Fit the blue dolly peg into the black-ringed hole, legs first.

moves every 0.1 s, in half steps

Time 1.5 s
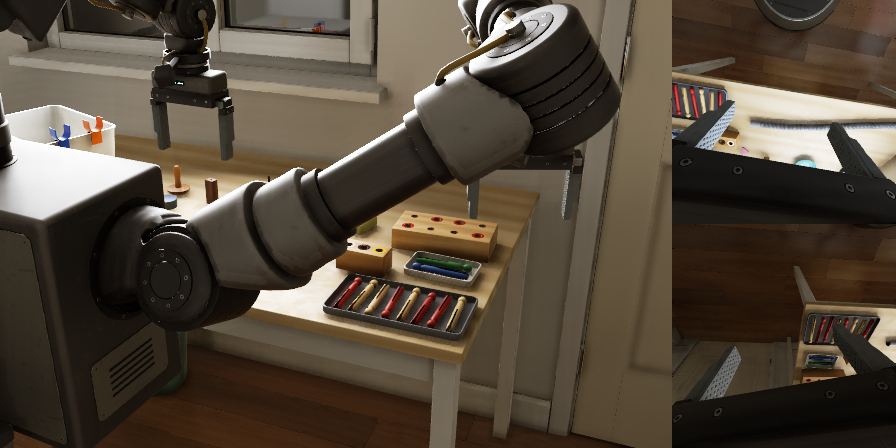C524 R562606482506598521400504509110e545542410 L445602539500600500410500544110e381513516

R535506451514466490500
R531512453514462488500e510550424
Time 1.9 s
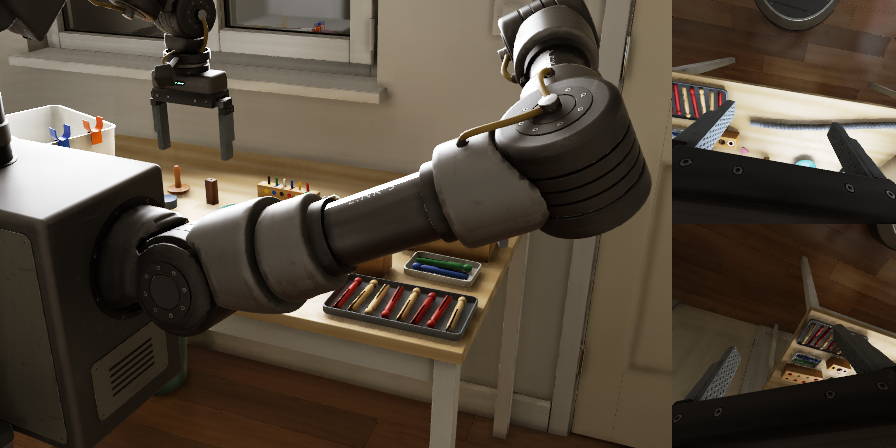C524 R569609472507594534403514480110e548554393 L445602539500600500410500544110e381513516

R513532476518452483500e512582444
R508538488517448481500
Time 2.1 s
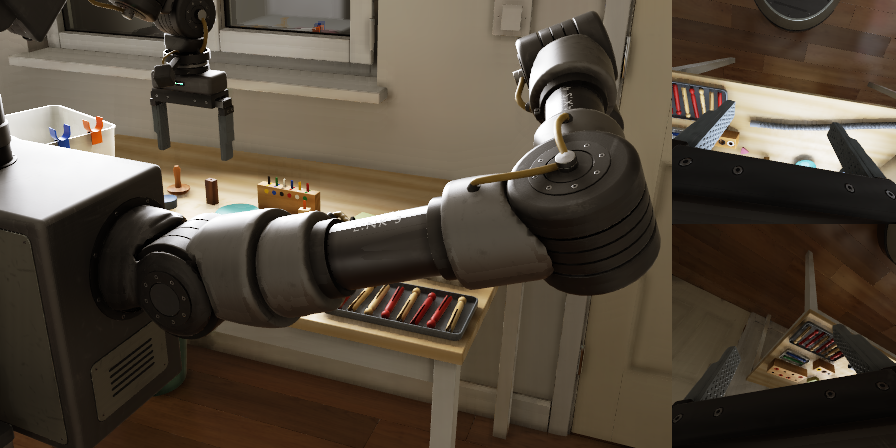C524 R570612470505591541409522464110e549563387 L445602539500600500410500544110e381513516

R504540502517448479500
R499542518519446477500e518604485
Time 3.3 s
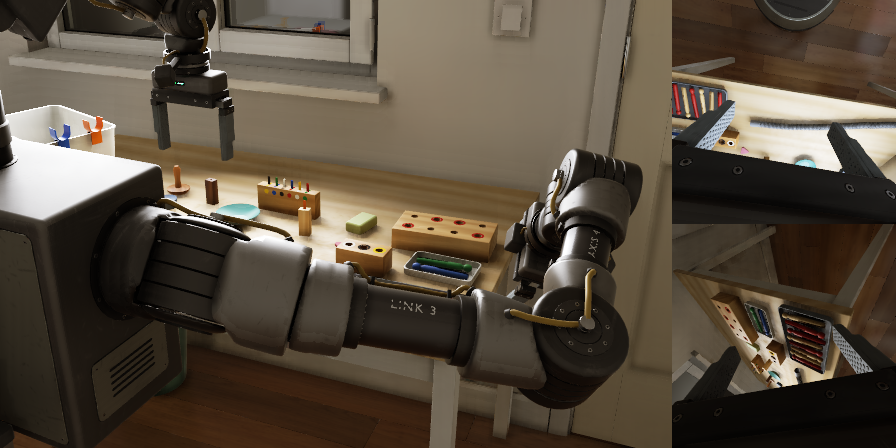C524 R568643517485573567478563426110e559613415 L445602539500600500410500544110e381513516

R476520627503470472500e499496614
R472510627501468466500e496478620
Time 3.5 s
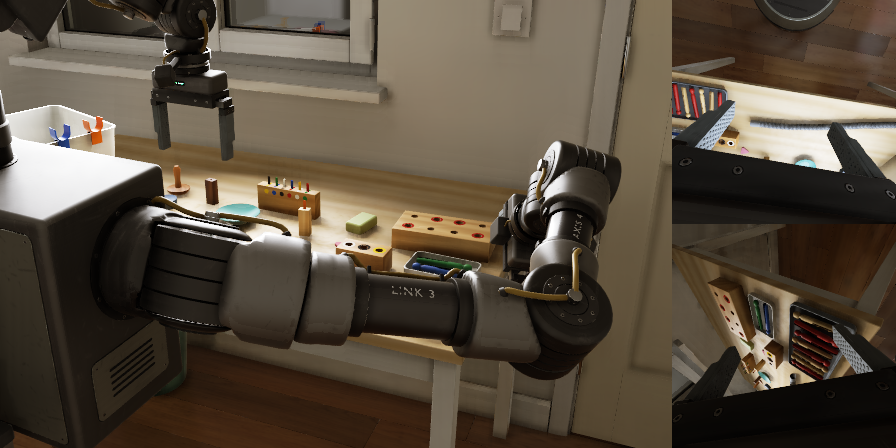C524 R565645530485574566494565425110e559613428 L445602539500600500410500544110e381513516

R472498623497466462500e488462620
R472490617495464456500e482446621
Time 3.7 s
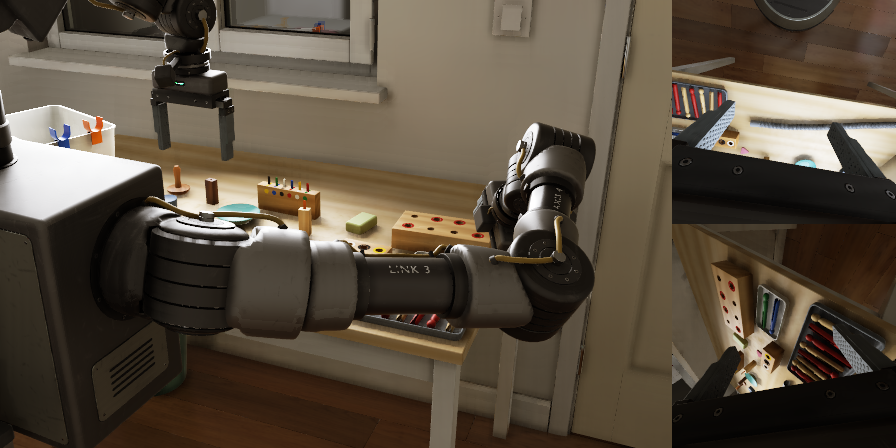C524 R562644543487577563513564424110e557609441 L445602539500600500410500544110e381513516

R467486611494458450500e473438615
R459488599492452446500e465438609
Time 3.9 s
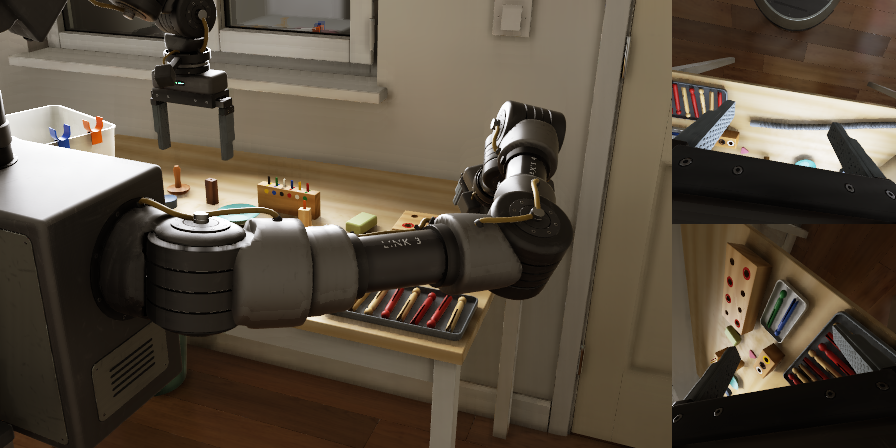C524 R558643555492580559537557427110e554602453 L445602539500600500410500544110e381513516

R451494588490444446500e459436601
R440506574488434448500e451440594
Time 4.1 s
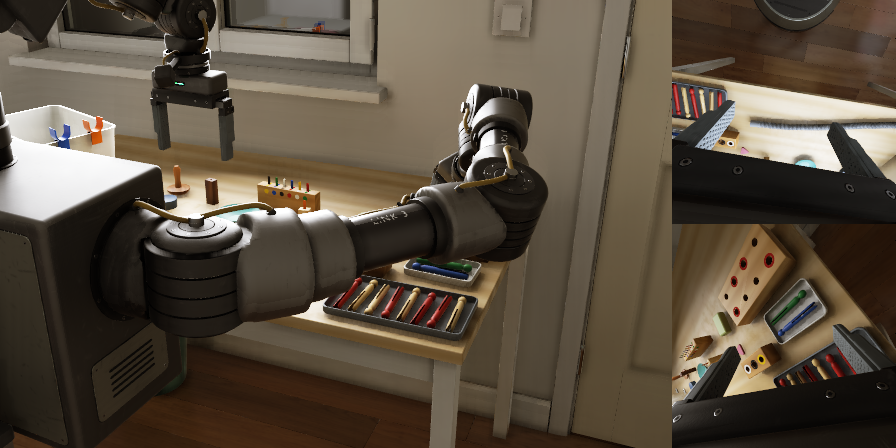C524 R552642564496584555563545437110e550595464 L445602539500600500410500544110e381513516

R438514558487428452500e449450584
R437522546487424456500e446456576
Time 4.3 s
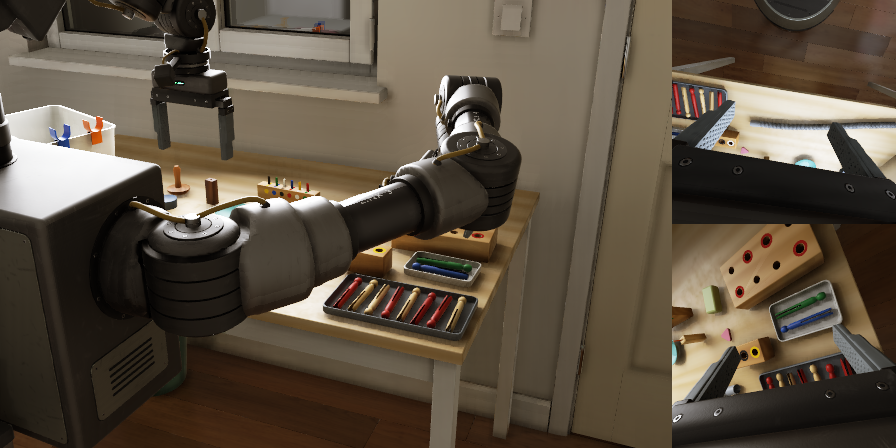C524 R546644570496587549585529456110e544590474 L445602539500600500410500544110e381513516

R441524536487424458500e446464568
R447520528487428462500e446470562
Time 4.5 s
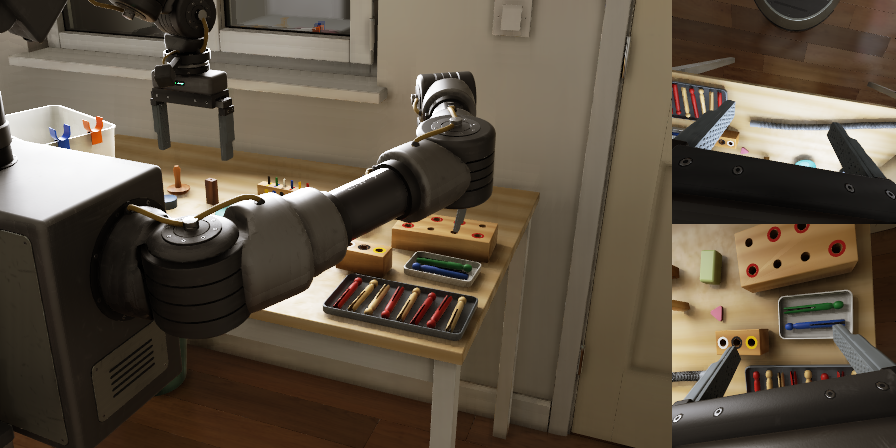C524 R540647573496590544597514480110e538586481 L445602539500600500410500544110e381513516

R453514523487430464500e444470558
R463508521489432466500e447470548
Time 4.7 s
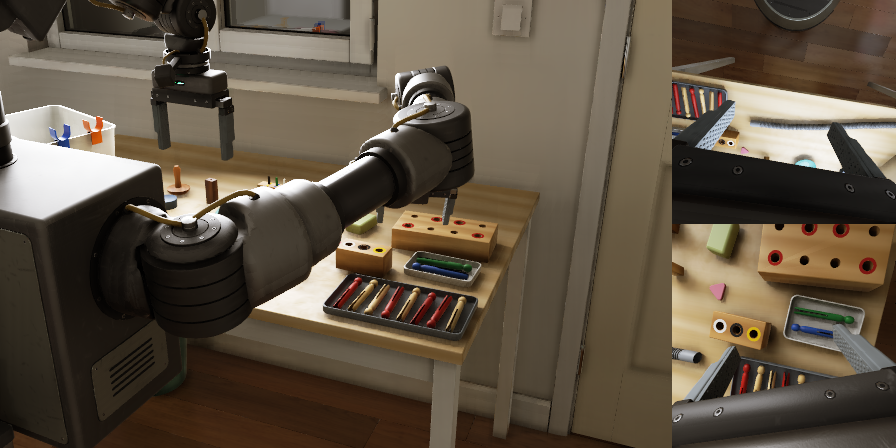C524 R535648576497592539600501505110e532582487 L445602539500600500410500544110e381513516

R471504517489436468500e447472544
R477496517489440468500e447470538
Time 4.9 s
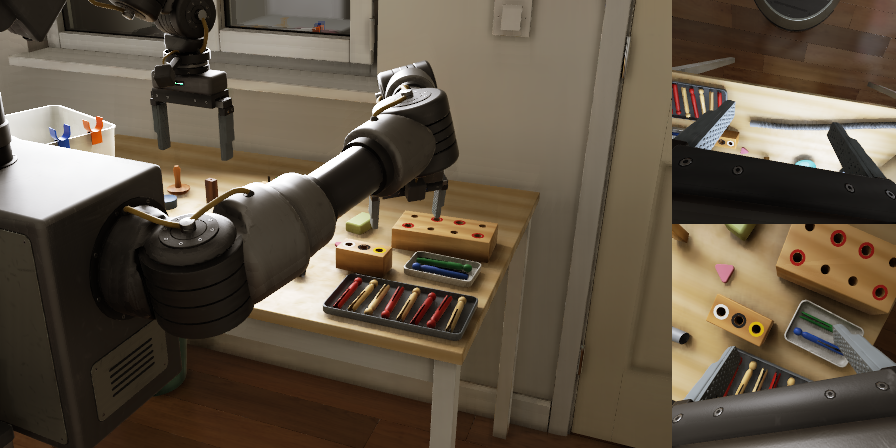C524 R532649577500594534595490529110e527579491 L445602539500600500410500544110e381513516

R482490517491444470500
R486486514491450472500
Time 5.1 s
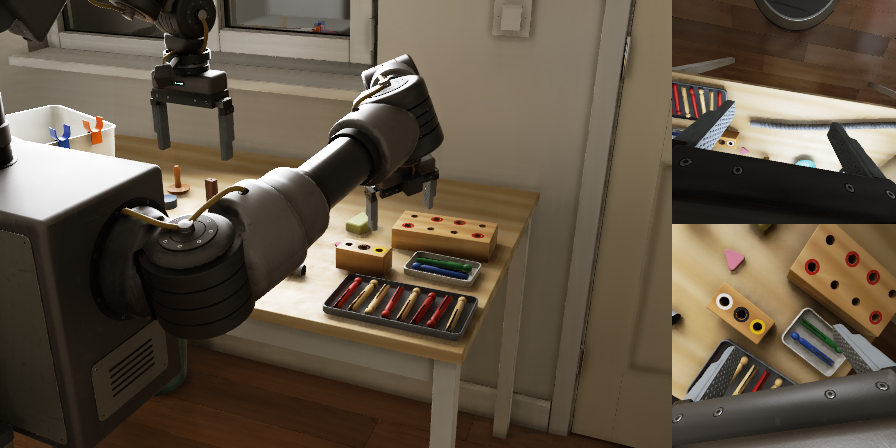C524 R530647579503595532586481547110e521576495 L445602539500600500410500544110e381513516

R490484514491452474500
R492482512493456476500
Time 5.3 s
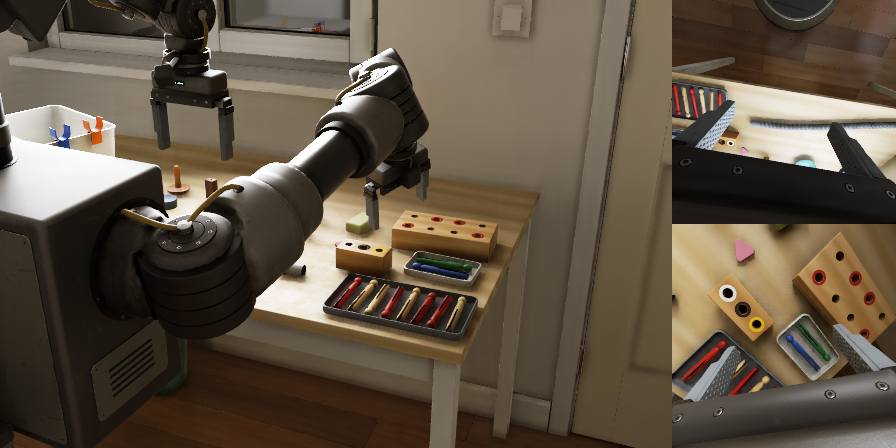C524 R529646581507595530574475562110e516574498 L445602539500600500410500544110e381513516

R494478512493460478500
R496478510493466480500
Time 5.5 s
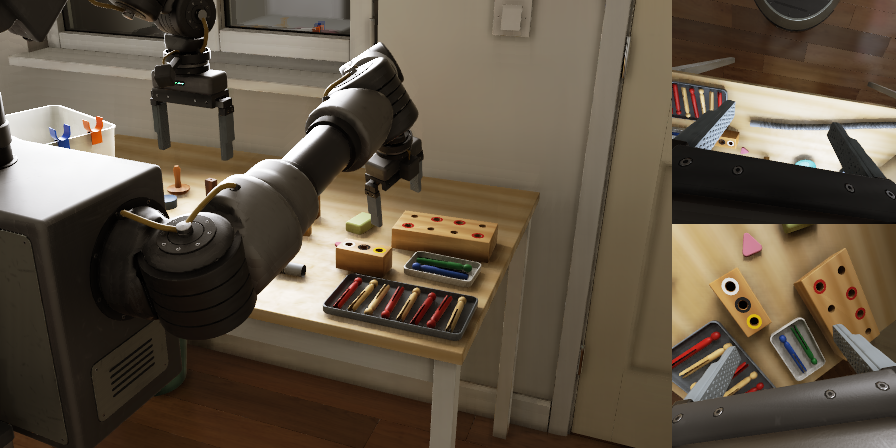C524 R529643582510595529562471573110e512572500 L445602539500600500410500544110e381513516

R496478510493470482500
R496480510496474484500
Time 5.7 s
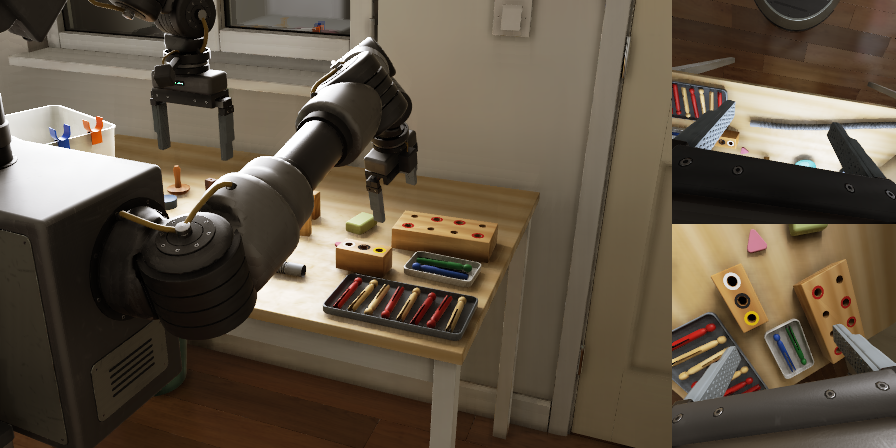C524 R528641583513595528552469580110e509571502 L445602539500600500410500544110e381513516

R498482508496478486500
R500484506496482488500
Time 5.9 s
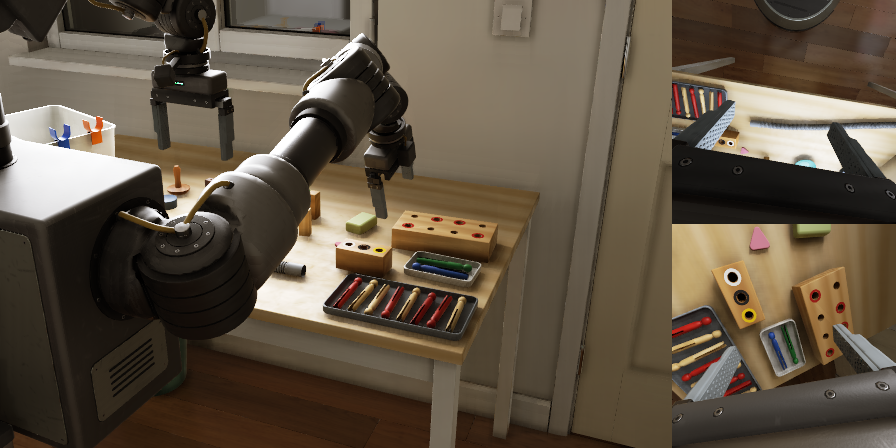C524 R528639584516595528544468584110e506570503 L445602539500600500410500544110e381513516

R498488504498486490500
R498492504498490494500
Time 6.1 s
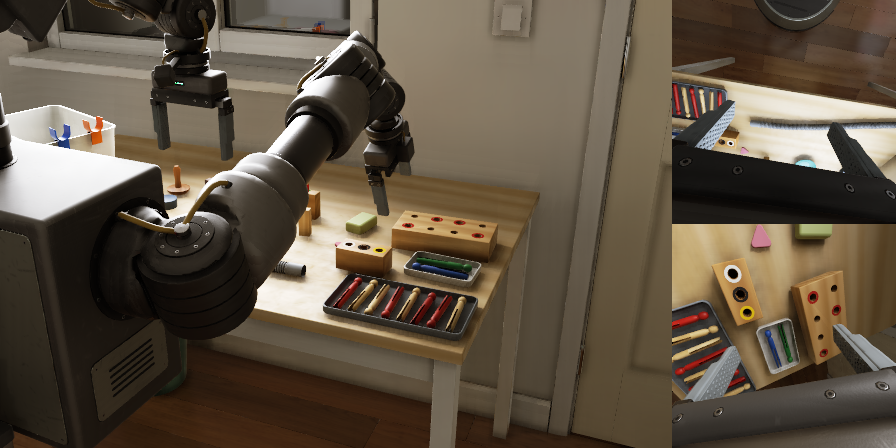C524 R528638584517594528539468586110e504569503 L445602539500600500410500544110e381513516

R500494502
R500498500500498498500
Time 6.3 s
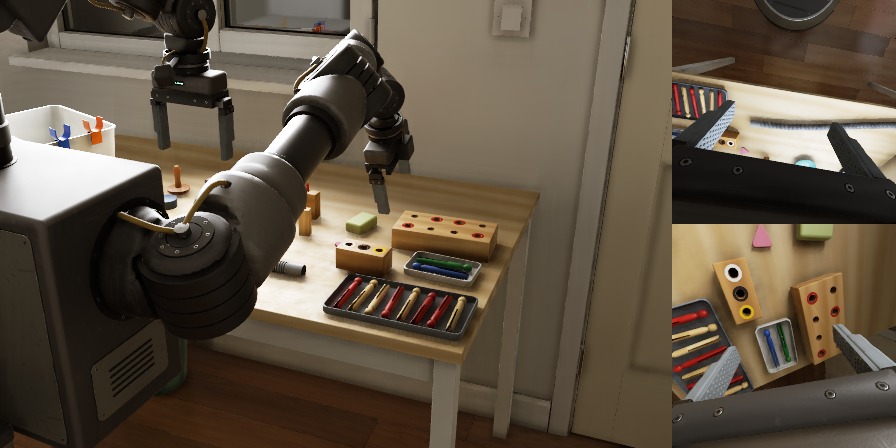C524 R528638584517595528538468587110e503569504 L445602539500600500410500544110e381513516

R500500500
R500500500
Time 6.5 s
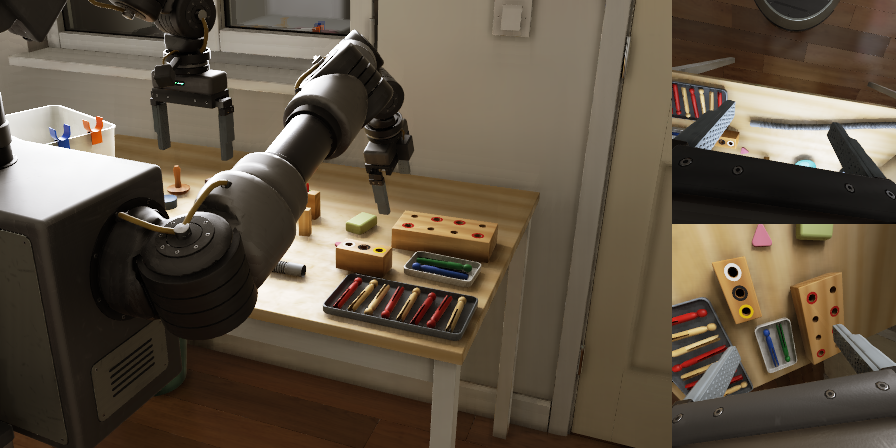C524 R528638584518594528537467587110e504568503 L445602539500600500410500544110e381513516

hold
R504502496500500500460
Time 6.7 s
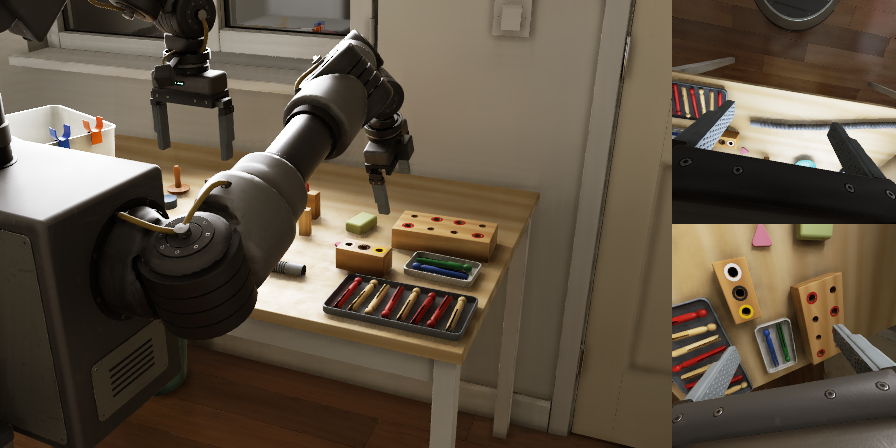C524 R528638584518594528537467587110e504568503 L445602539500600500410500544110e381513516

R527514481500500502460
R553530464498502502460
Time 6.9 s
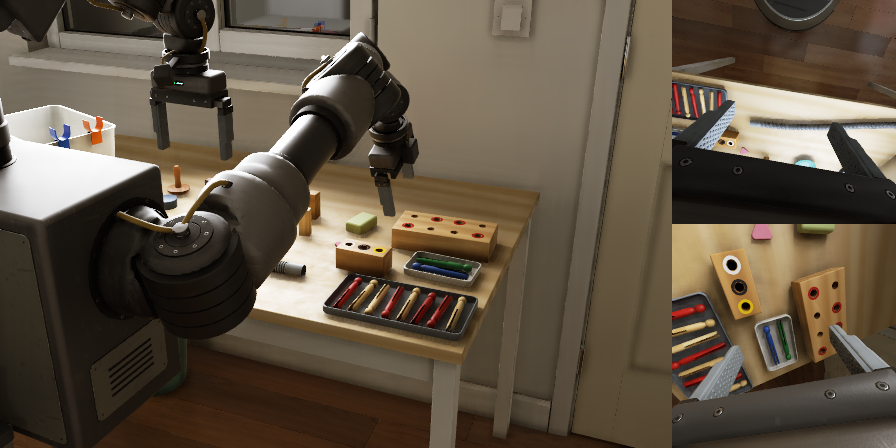C524 R532640582518595528538468587094e507568502 L444602539500600500410500544110e381513516

R559550458496502502460
R551566464496500502465
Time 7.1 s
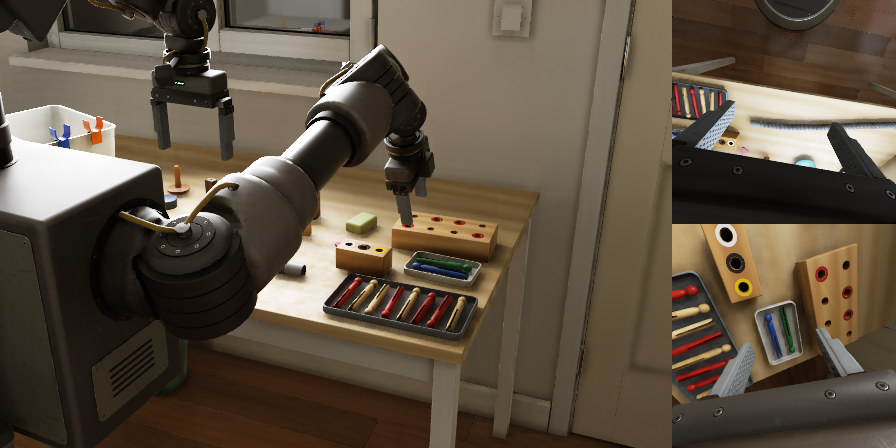C524 R538646577517595526538469587067e513570499 L445602538500600500410500544110e381513516

R535576475
R525580481496502500500
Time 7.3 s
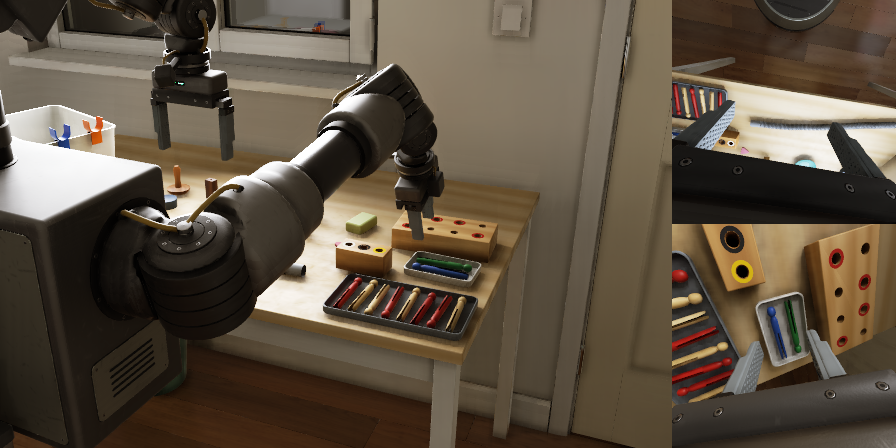C524 R542654575517595525538470587052e517574498 L445602539500600500410500544110e381513516

R514570488496502502500
R506558494
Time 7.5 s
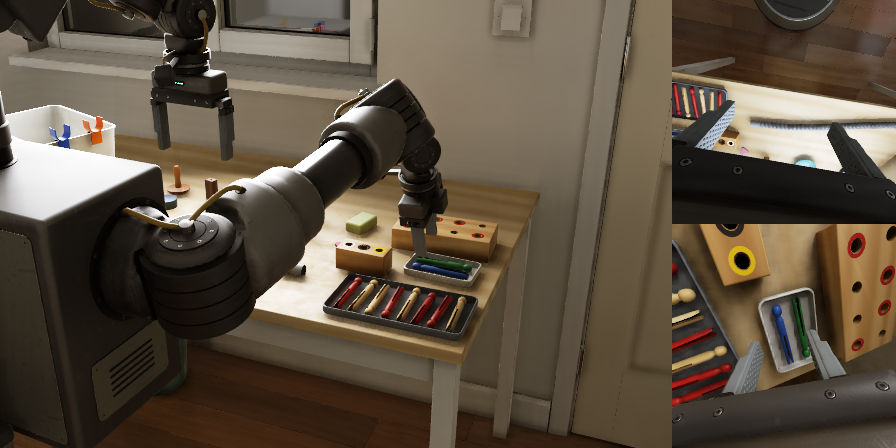C524 R543662574516596523539472588052e518579498 L445602539500600500410500544110e381513516

R502530498498500500500
R502510498
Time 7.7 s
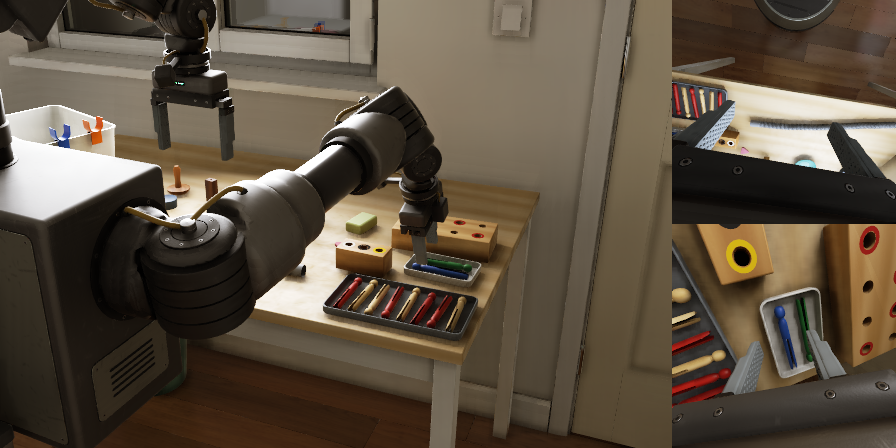C524 R543664574516596523539473588052e518582499 L445602539500600500410500544110e381513516

hold
hold
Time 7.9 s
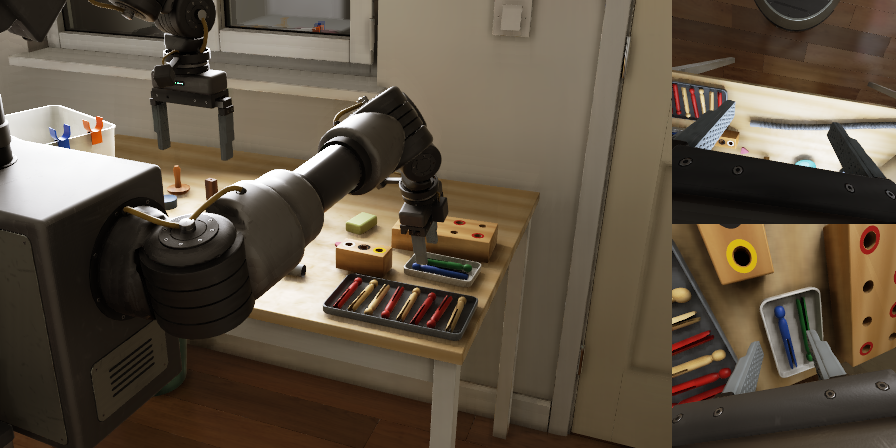C524 R543664574516596523539473588052e517582499 L445602539500600500410500544110e381513516

R502510506500500500466
R506522512
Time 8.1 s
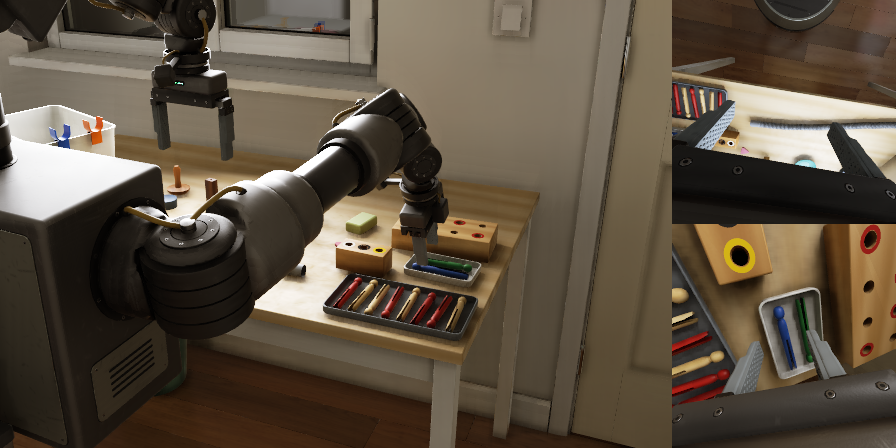C524 R544666575516596523539473588052e517583500 L445602538500600500410500544110e381513516

R506530512
R504530510
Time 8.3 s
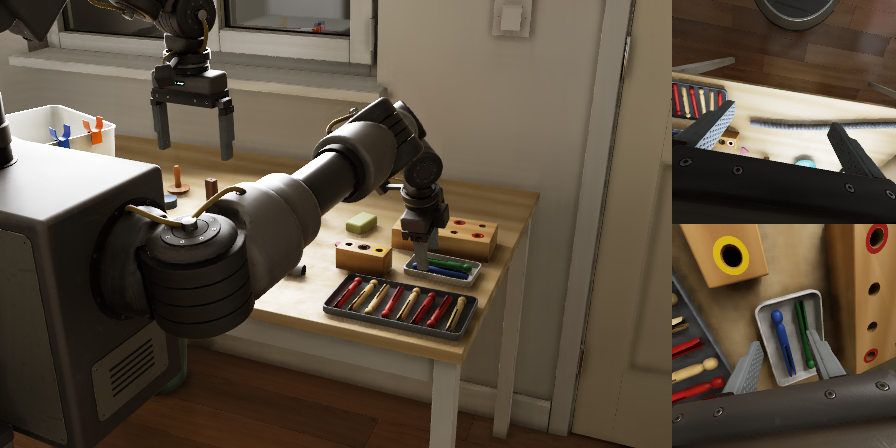C524 R544669576516596522539473588052e515586501 L445602539500600500410500544110e381513516

R502530506
R500528504
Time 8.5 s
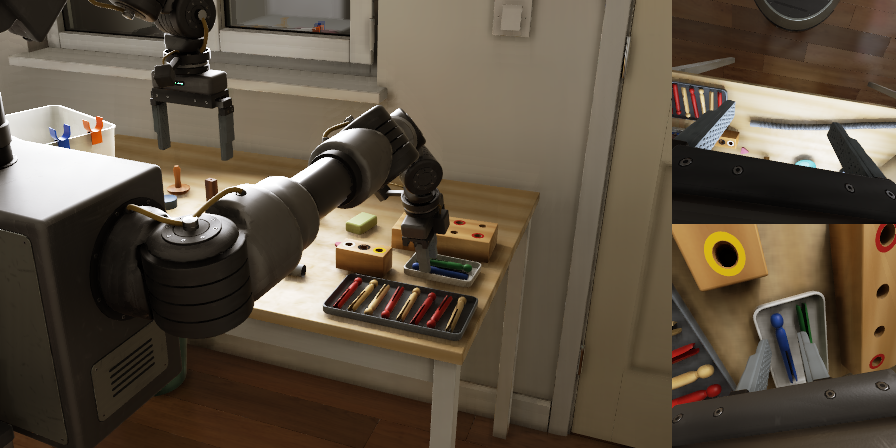C524 R545672576516596523539473588025e513590502 L445602539500600500410500544110e381513516

R500522502
R502522502
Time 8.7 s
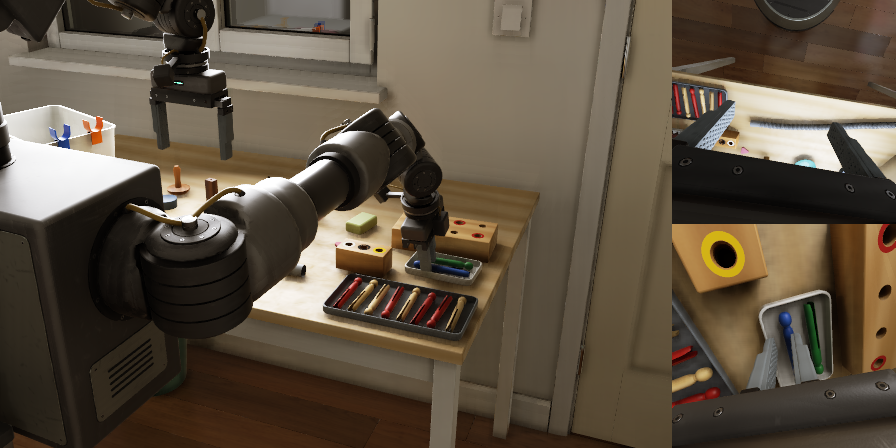C524 R545672577516596523539472588018e513591503 L444602538500600500410500544110e381513516

R502522502500500500482
hold
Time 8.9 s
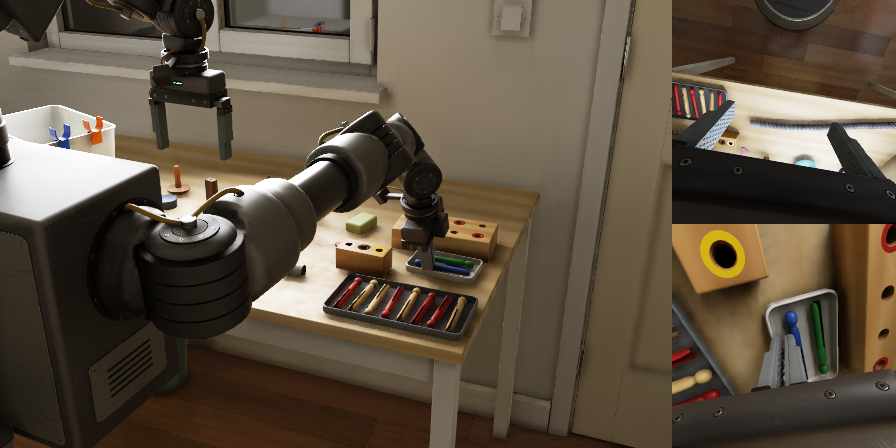C524 R545673577516596523539472588000e512592503 L444602538500600500410500544110e381513516

hold
hold
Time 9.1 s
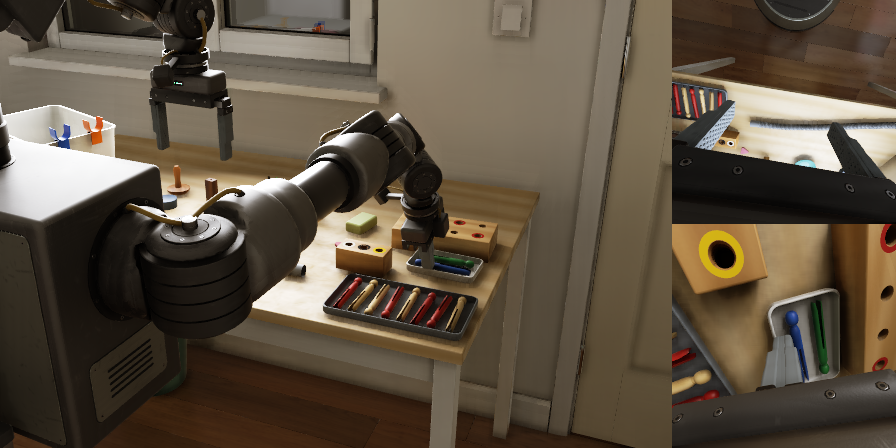C524 R545673577516596523539472588000e512592503 L444602538500600500410500544110e381513516

hold
hold
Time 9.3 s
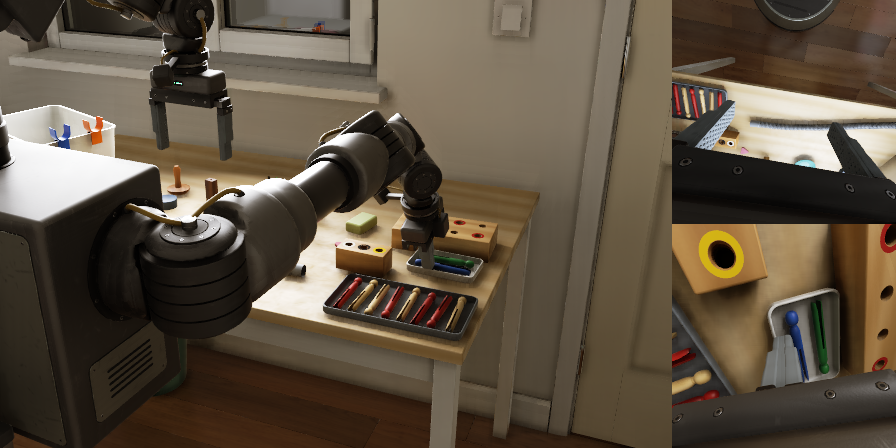C524 R545673577516596523539472588000e512592503 L444602538500600500410500544110e381513516

hold
hold
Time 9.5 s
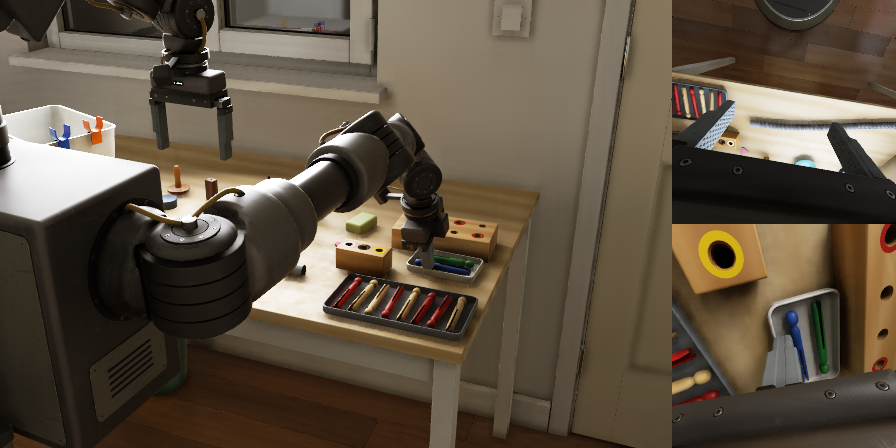C524 R545673577516596523539472588000e512592503 L444602538500600500410500544110e381513516

hold
R502498500
R502482500
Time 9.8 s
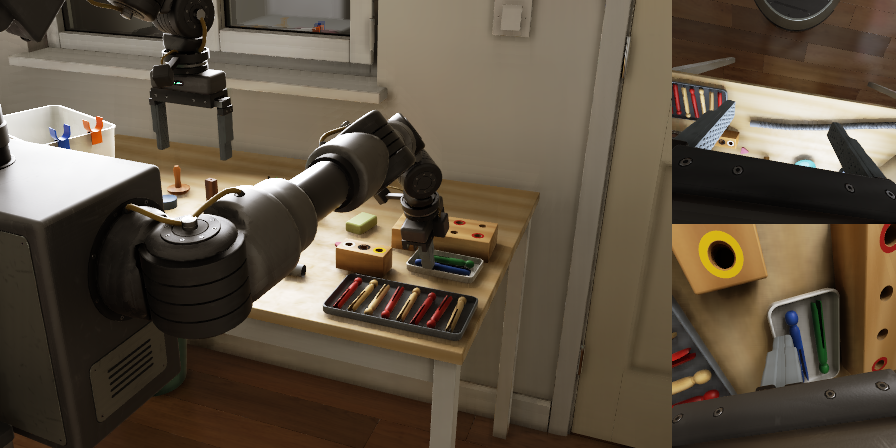C524 R545673577516596523539472588000e512591503 L444602538500600500410500544110e381513516

R504476506502500500500
R504476510504500498518
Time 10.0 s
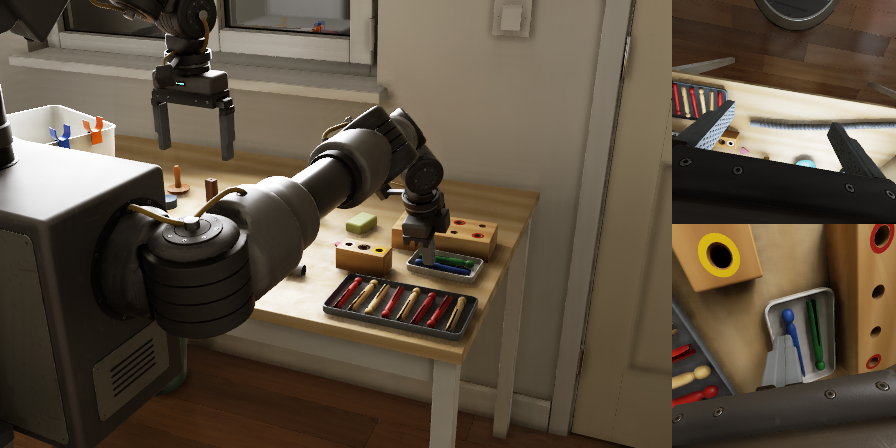C524 R545670577516596523539472588000e513589503 L445602539500600500410500544110e381513516

R504486514
R504494516
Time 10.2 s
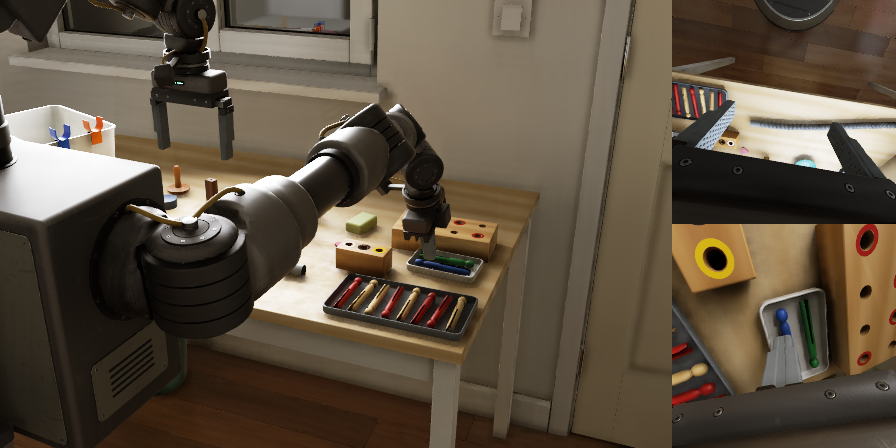C524 R546668579517595525539471587001e511590503 L445602538500600500410500544110e381513516

R502500510
hold
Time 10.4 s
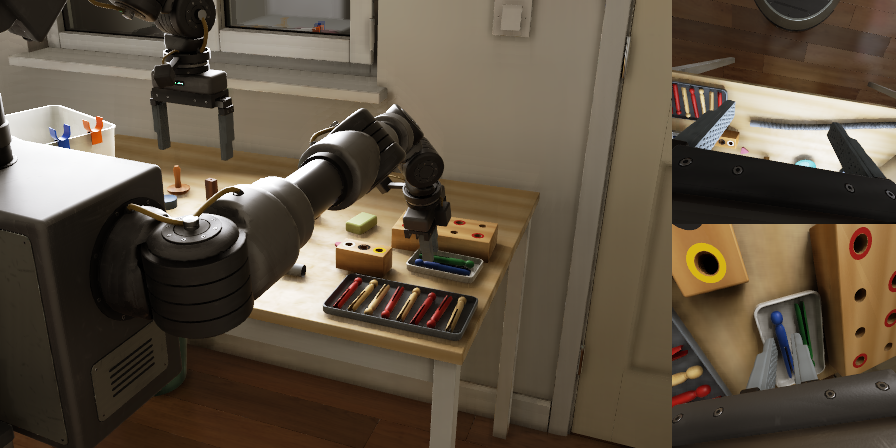C524 R546669580517596524539471587018e509592505 L445602539500600500410500544110e381513516

R500498500
hold
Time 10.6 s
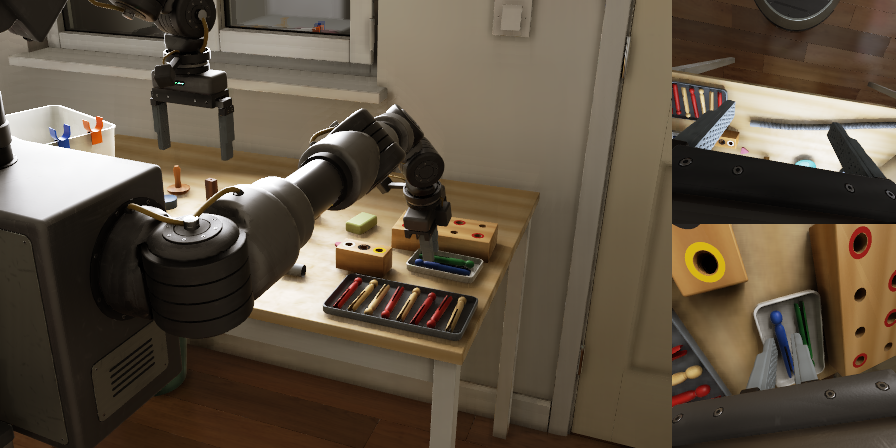C524 R546668580517596524539471587018e509592505 L445602539500600500410500544110e381513516

hold
hold
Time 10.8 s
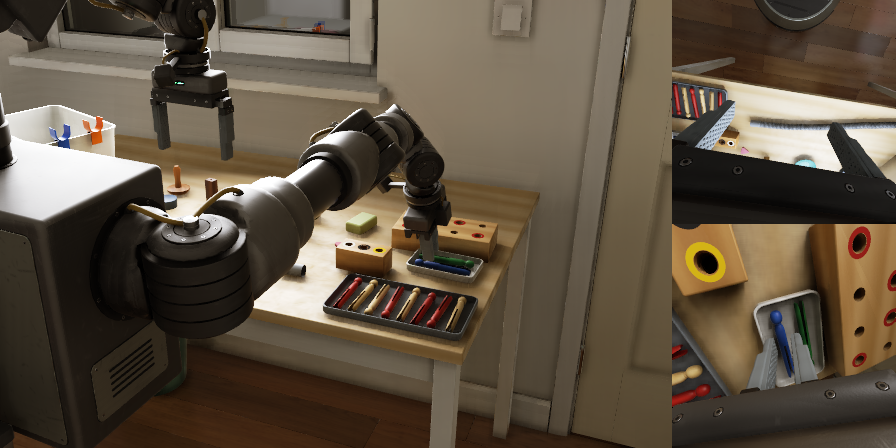C524 R546668580517595524539471587018e509592505 L445602539500600500410500544110e381513516

R500510502
R502520504
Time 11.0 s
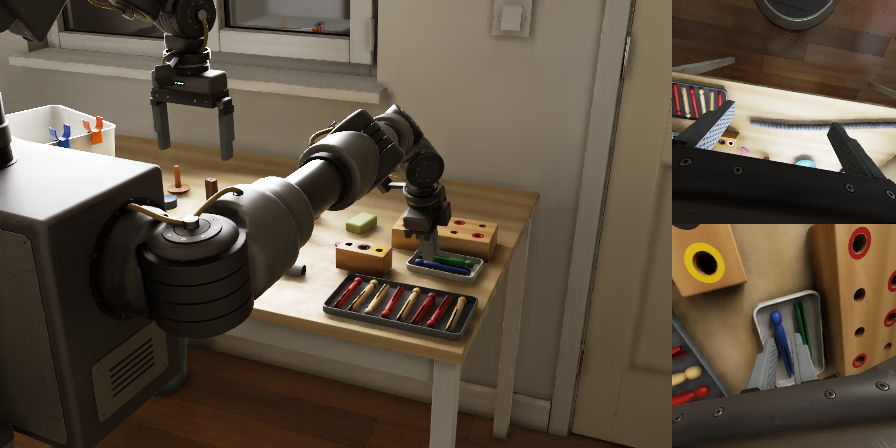C524 R546669580517596524539471587018e508592505 L445602539500600500410500544110e381513516

R502526504
R500524502
